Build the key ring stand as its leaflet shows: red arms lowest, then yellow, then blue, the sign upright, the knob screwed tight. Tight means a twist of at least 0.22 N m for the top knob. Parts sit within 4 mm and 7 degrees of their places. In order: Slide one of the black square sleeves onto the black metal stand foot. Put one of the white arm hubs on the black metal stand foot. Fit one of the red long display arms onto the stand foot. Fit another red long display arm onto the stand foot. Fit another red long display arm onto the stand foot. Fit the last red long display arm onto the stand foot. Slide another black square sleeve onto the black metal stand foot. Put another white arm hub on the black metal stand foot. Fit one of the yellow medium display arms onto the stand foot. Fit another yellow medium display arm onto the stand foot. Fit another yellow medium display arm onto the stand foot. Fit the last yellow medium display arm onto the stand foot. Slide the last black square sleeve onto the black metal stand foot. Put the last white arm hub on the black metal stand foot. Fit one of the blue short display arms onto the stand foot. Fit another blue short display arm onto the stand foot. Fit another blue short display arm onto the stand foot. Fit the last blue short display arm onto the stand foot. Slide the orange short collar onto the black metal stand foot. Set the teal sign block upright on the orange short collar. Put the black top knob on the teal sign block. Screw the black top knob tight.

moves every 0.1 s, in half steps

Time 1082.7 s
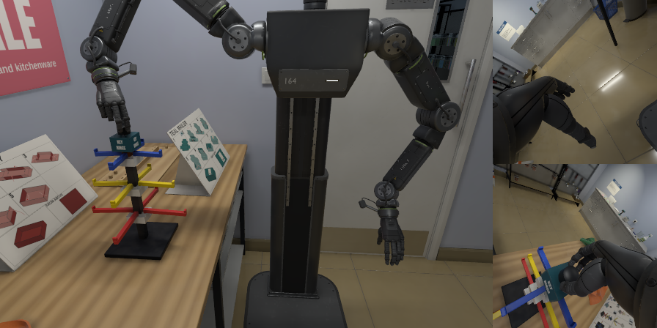C524 R419555438503600504545502411030t516515605i521558605m503559604r491536547l482535543e440454486 L614670447500600500508500600081t513510603i518411604m503410605r489410602l476412586e653562481

Rt497494499i499508500m501508500r500498505l500498504
Rt497497499i499506500m501505500r500500504l500499503
Rt498501500m502501500r500500502l501498504
Rr500500502l501499503
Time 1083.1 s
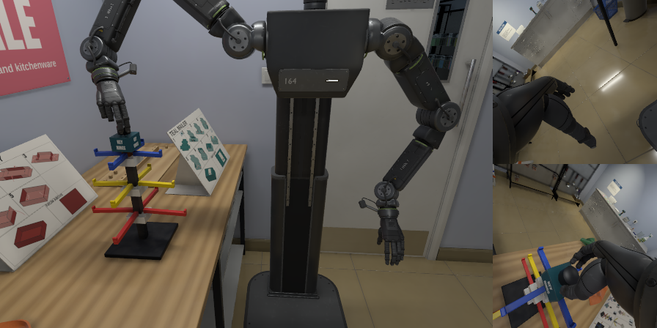C524 R419555438503600504545502411042t513511604i520566605m504566605r491535551l481534547e440454486 L614670447500600500508500600081t513510603i518411604m503410605r489410602l476412586e653562481

hold
R502498500500482500500
R502498500500440500500r500500502l500500502
R502498500500400500500
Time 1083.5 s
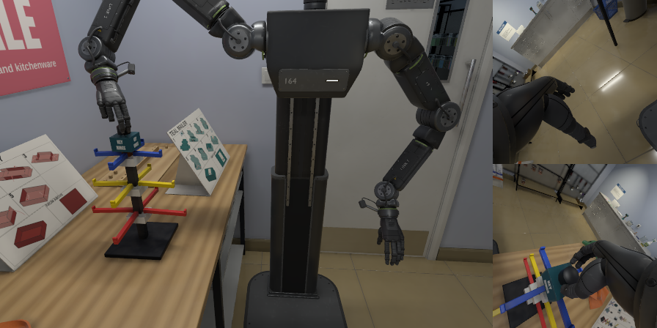C524 R419555438502600504554502416040t513512604i520566605m505565605r491534553l482533549e439455485 L614670447500600500508500600081t513510603i518411604m503410605r489410602l476412586e653562481

R500500502500376500500
R500502502500366500500r500500501
R500500504498362500500e476538446
R500500504498360500500
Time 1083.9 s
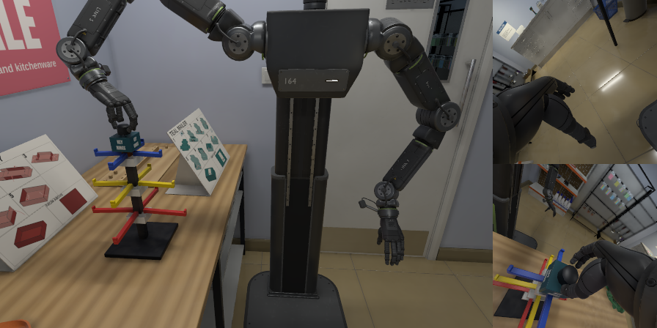C524 R419555437499600503596502472040t513513604i520566605m505565605r491534555l482533550e434461477 L614670447500600500508500600081t513510603i518411604m503410605r489410602l476412586e653562481

R502498504500360500500
R502498502500360500500e504510440
R502498502500360500500e520494430
R502498502500360498500
